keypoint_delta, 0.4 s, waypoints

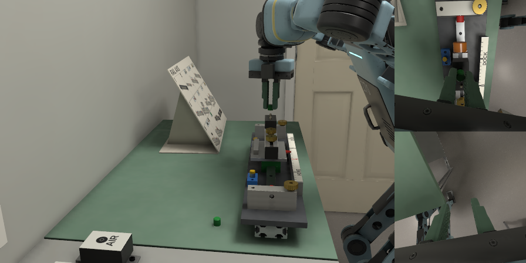R 334 200 1581, 0 100 0, 30 0 95, 36. L 192 230 1021, 0 100 0, 91 0 -42, 14. Base. Camera 1268, -1 28 96, 100 3 0

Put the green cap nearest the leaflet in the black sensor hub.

R500500500 L500508499488501505513501494
